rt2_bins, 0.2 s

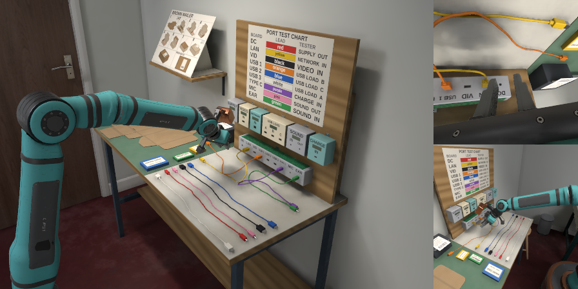R 876 63 115, 64 21 -74, -32 95 -1, 26. Base. Camera -30 -951 781, 58 68 -44, 76 -65 -1

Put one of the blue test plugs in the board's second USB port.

0 120 134 129 123 139 153 195 128 128 128
